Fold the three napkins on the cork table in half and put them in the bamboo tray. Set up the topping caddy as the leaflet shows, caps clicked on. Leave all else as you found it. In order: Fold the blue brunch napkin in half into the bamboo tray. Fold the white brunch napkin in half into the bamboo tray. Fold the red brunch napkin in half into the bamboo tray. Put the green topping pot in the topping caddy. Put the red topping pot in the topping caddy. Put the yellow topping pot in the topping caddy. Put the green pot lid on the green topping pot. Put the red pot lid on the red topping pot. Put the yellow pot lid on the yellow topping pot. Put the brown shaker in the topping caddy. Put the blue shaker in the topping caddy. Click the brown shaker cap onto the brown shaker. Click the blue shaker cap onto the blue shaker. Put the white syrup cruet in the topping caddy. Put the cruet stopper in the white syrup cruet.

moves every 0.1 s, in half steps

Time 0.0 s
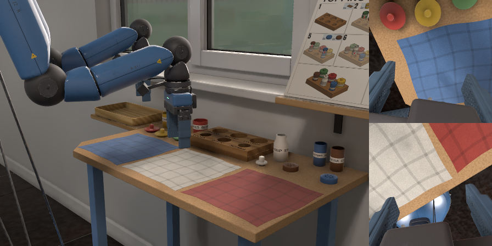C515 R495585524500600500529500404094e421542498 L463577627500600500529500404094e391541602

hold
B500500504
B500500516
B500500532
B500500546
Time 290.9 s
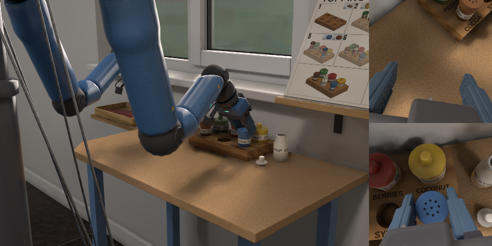C515 R547593579546578543569500427043e486569484 L479586632560579488480500402088e413566570

hold
R497502497497500503500
R498498496
R500494497
R499492499
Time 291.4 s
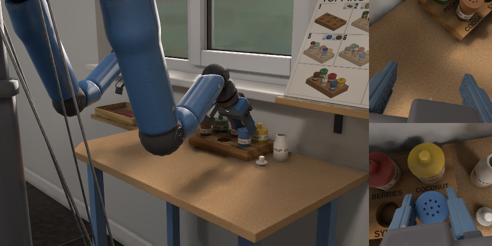C515 R547593578545578543568500427043e486568485 L480586632560579488480500402088e413566570

hold
hold
R499498499
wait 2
R499502499
R499504499
R499504499
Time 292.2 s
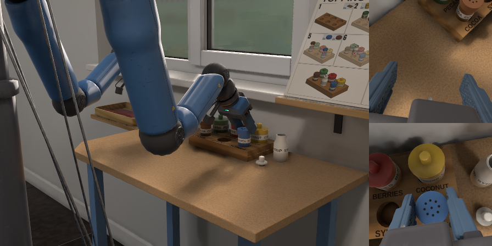C515 R547593578545578543568500427043e486568485 L480586632560579488480500402088e413566570

R499504499
hold
hold
R499500499499500501516
hold
hold
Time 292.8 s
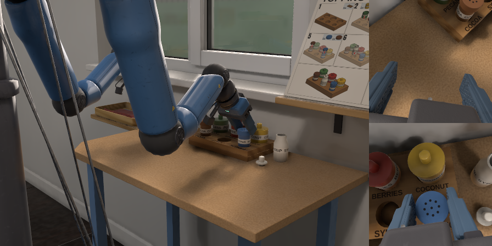C515 R547593578545578542568500427050e486568485 L480586632560579488480500402088e413566570

hold
hold
hold
R491480492
R484462482
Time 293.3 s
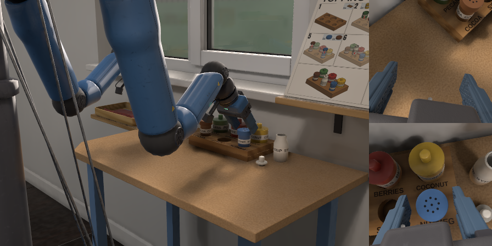C515 R546590577545579542569500427059e486568484 L480586632560579488480500402088e413566570

R485468466503502497500
R496484452507504493500
R524500437512506487500
R547514429516510480500
R559528446516510480500
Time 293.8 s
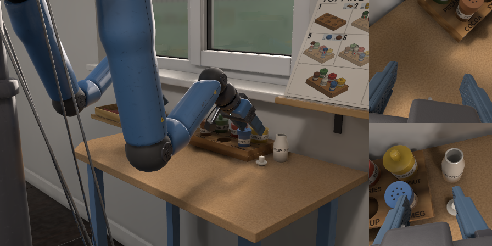C515 R551590562556568547564500423059e480573470 L480586632560579488480500402088e413566570

R563536468512508484500
R553536487508506488500
R541530497505504491500
R523518502504504496500
hold
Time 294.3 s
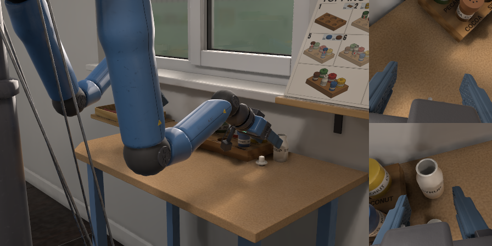C515 R562597560564560548560500420059e479573467 L480586632560579488480500402088e413566570

hold
hold
R509504505
R517510511500500500497
R525516518
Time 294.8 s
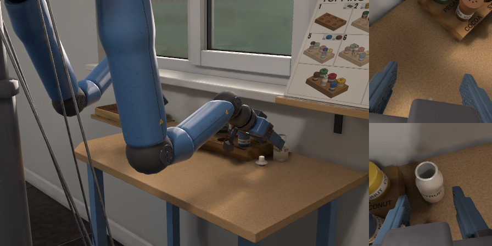C515 R565599561564560548560500420059e480573468 L480586632560579488480500402088e413566570

R530522523
R533524526
R533522523499498499500
R526516519
R517512514500500500500
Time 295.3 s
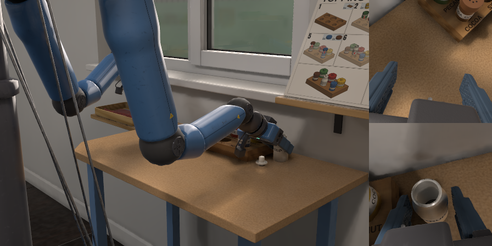C515 R573604568564560548561499421056e486571475 L480586632560579488480500402088e413566570

R510506507
hold
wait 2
R499500499500500500495
hold
hold
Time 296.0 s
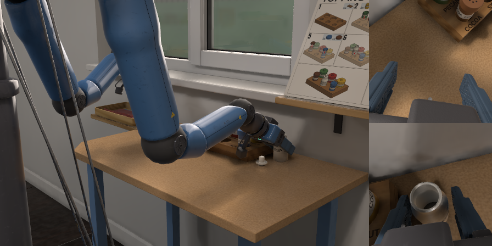C515 R574605568564560548561500421052e487570477 L480586632560579488480500402088e413566570

R500498500500500500495
hold
R500500500500500500495
hold
R500500500500500500495
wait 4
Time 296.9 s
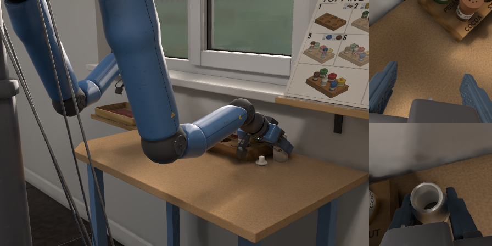C515 R574605568564560548561500421043e487570477 L480586632560579488480500402088e413566570

R497482500
R496458499
R490434499501500501500
R480420501
R468422508500498500500
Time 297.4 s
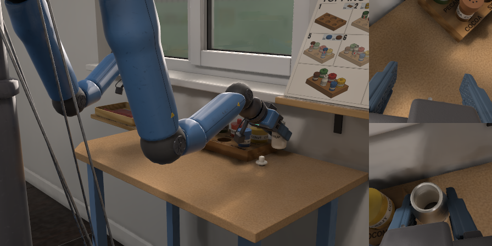C515 R571592568563560549561500421043e487570477 L480586632560579488480500402088e413566570

R455432518500494500500
R440450531500494500500
R429466543500494500500
R424480552500492500500
R422490556500492500500
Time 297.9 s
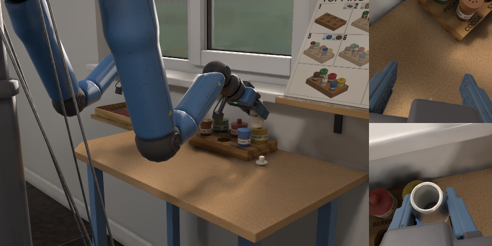C515 R556580576561560552565500424043e484570480 L480586632560579488480500402088e413566570

R424500557500494500500
R427508560500494500500
R435524554
R448540544
R467550529
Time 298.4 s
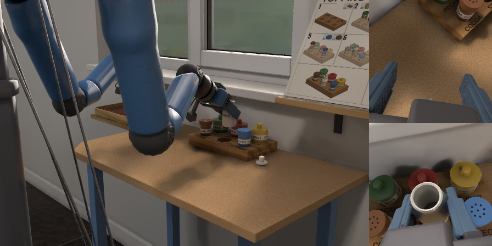C515 R537583591558560554568500427043e480569486 L480586632560579488480500402088e413566570

R483554515501498501500
R493542504
R497524500
hold
R500502500
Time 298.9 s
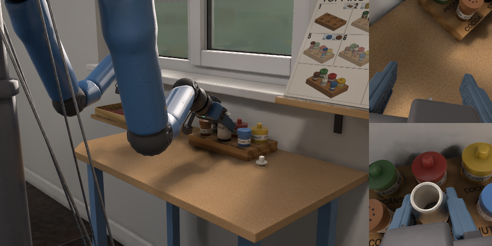C515 R533594595558560555569501427043e479569486 L480586632560579488480500402088e413566570

hold
R500498500
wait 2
R499500499
R499506499
R500510500
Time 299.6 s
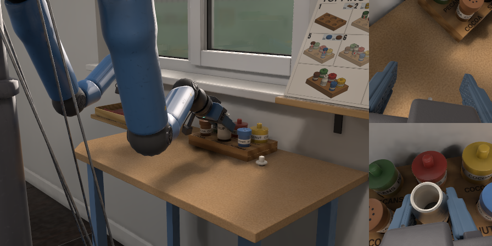C515 R533595595558560555569501427043e479569486 L480586632560579488480500402088e413566570

R500510500
R500508500
R500508500
R500510500
R500510497
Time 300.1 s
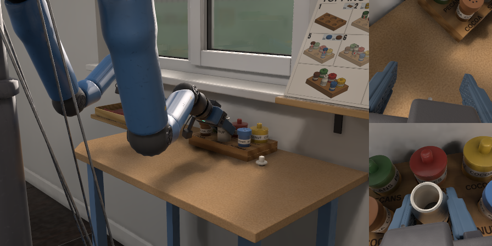C515 R533598595558560555569501427043e479569485 L480586632560579488480500402088e413566570

R500508497
R500508500
R500510500
R500510500
R499506499
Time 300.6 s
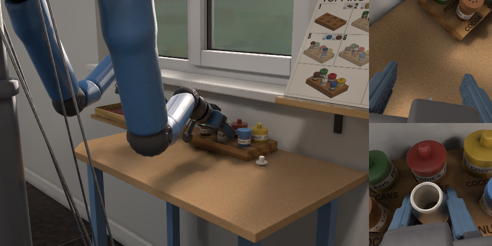C515 R534600595558560555569500427043e479569485 L480586632560579488480500402088e413566570

R499504499
hold
hold
R499502499
R500500500499500501515
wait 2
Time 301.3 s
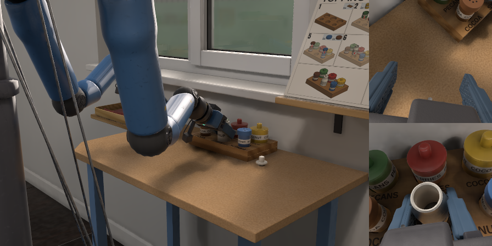C515 R533600595558560555569500427043e479569485 L480586632560579488480500402088e413566570

hold
hold
hold
hold
hold
R488486489
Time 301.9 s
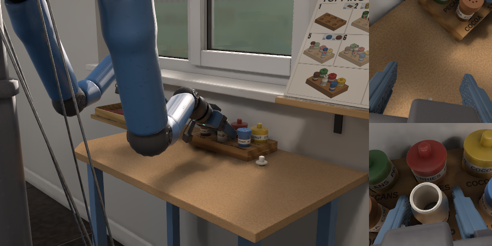C515 R533600595558561555569500427058e479569485 L480586632560579488480500402088e413566570

R475472477501500499500
R465464467
R463460460500500500495
R476468447496500504500
R495480435490500507500
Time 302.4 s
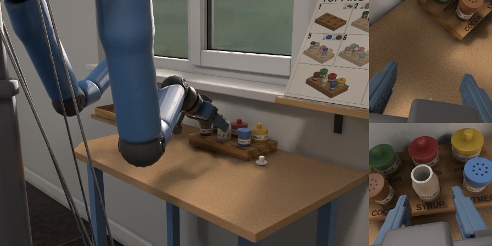C515 R525591585557562555569500428058e476572476 L479586632560579488480500402088e413566570

R521490429486502512500
R540498428485502516495
R552504431484500517495
R553508435485500516495
R552512436486500515495
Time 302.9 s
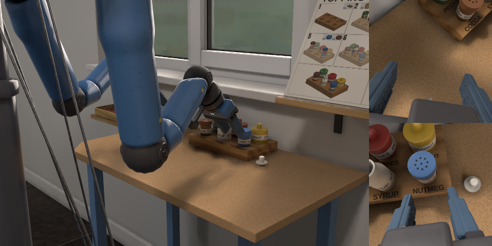C515 R536591565547576545569500427046e477573470 L480586632560579488480500402088e413566570

R552514439486500515495
R552520450485502513495
R551524463488502510495
R547524479492500509496
R537522490493500507500
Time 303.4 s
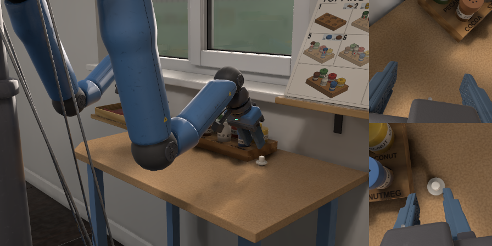C515 R551597553537586536569500427034e483572471 L480586632560579488480500402088e413566570

R518512498
R506502500
hold
hold
R504510504
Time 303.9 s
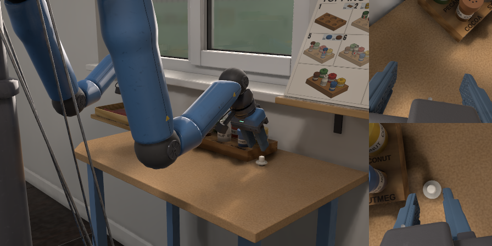C515 R552598553537586535569500427034e484572473 L479586632560579488480500402088e413566570

R509522508500500500497
R515532514
R517540516
R515534514
R510524510
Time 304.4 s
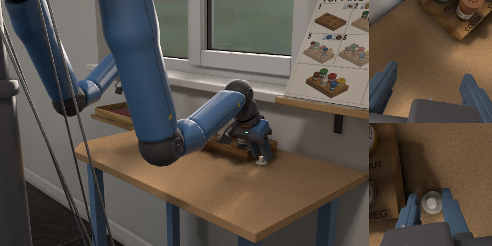C515 R556607557536587534569500427031e486571475 L480586632560579488480500402088e413566570

R506512505
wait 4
R499500499500500500469
hold
hold
hold
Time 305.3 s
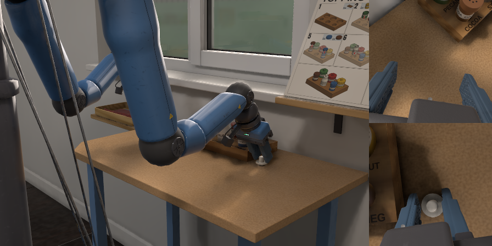C515 R557609557536586534569500427029e486571475 L480586632560579488480500402088e413566570

hold
hold
hold
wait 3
R499480499
R496460496
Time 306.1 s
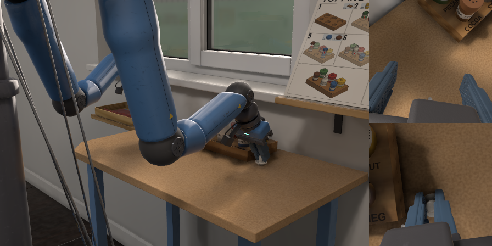C515 R557607557537586535569500427014e486571475 L480586632560579488480500402088e413566570

R490438496
R484424499
R475422509
R464428524
R460444545
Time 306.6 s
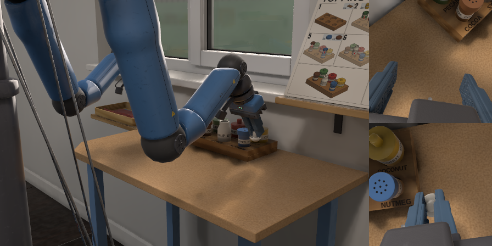C515 R552590558537586535569500427014e487570479 L480586632560579488480500402088e413566570

R462460561
R462474572
R461480582
R460488586
R459494585
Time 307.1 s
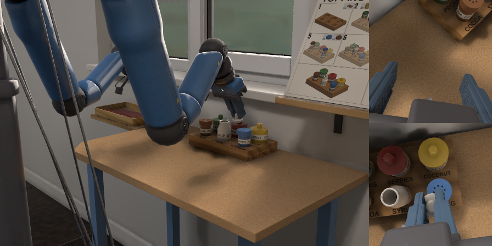C515 R541581577537587534568500427014e488564494 L480586632560579488480500402088e413566570

R463498575
R471500560
R481506540
R489510520
R497508506
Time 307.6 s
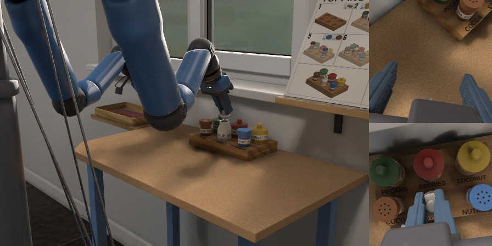C515 R533582594537587534569500427014e487560503 L480586632560579488480500402088e413566570

hold
hold
hold
hold
R499502499
R499506499
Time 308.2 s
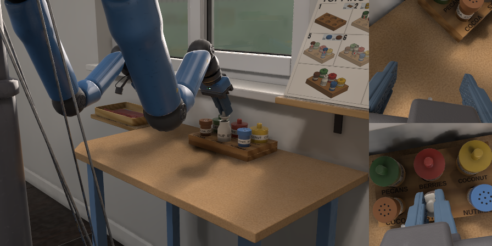C515 R533583594536587534569500427014e487560503 L480586632560579488480500402088e413566570

R499508499
R499508499
R500508500
R500506500
R500506500
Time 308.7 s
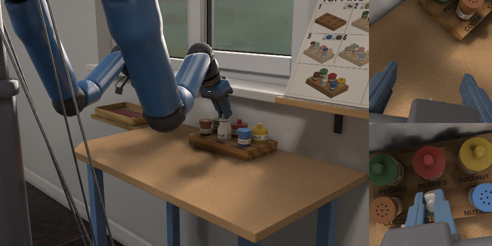C515 R533585594537586535569500427014e487560502 L480586632560579488480500402088e413566570

R500508500
R500510500
R500514500
R500514500
R500516500
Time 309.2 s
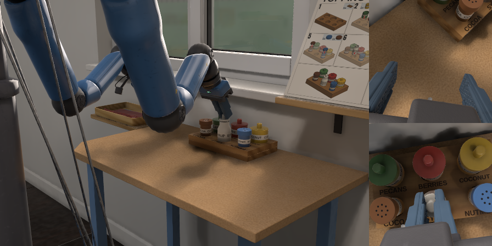C515 R533585594537586535569500427014e487560502 L479586631560579488480500402088e413566570

R500518500
R500520500
R500522500
R500522500
R501524499
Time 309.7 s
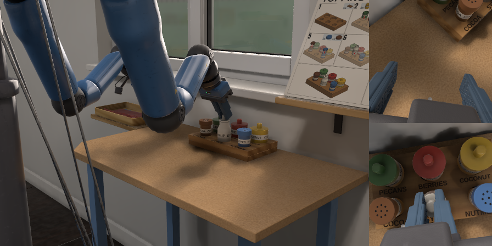C515 R533586594537586535569500427014e487560502 L479586631560579488480500402088e413566570

R501526499
R500526500
R501502501499500501500
hold
hold
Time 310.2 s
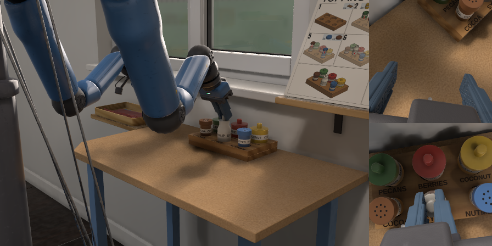C515 R533586594537586535569500427014e487560502 L479586632560579488480500402088e413566570

hold
hold
hold
R499502499497500500522
R499500499
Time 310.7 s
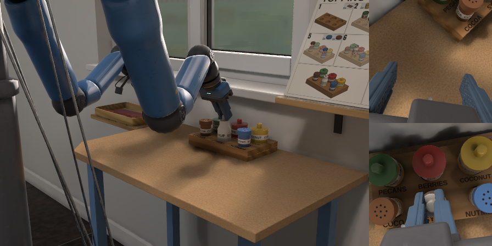C515 R533586594537586535569500427014e487560502 L479586632560579488480500402088e413566570

hold
hold
hold
hold
hold
hold
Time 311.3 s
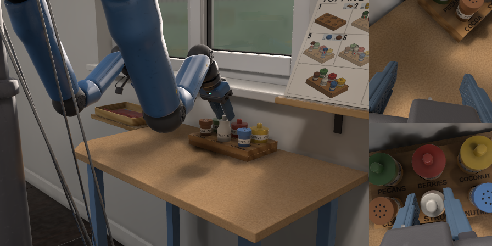C515 R533587594537587534569499427036e487560502 L480586632560579488480500402088e413566570

R494480495
R487462488501500501515
R477464475
R469478463501500499531
R465490450504500496500
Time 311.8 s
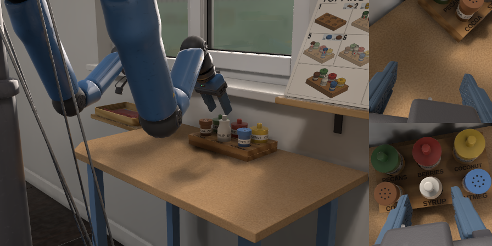C515 R527579588537586535569500427063e485562499 L480586632560579488480500402088e413566570

R461494439505500494526
R460496426508500491500
R460496421510500490509
R467498430508500491500
R476500447507500493500
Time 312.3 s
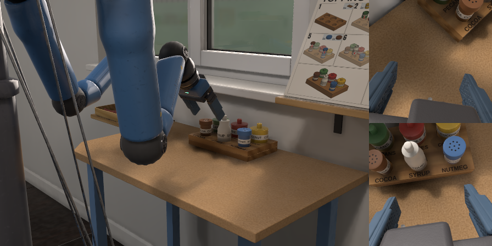C515 R517578568544580542569501427090e476571478 L479586632560579488480500402088e413566570

R486500471
hold
hold
hold
hold
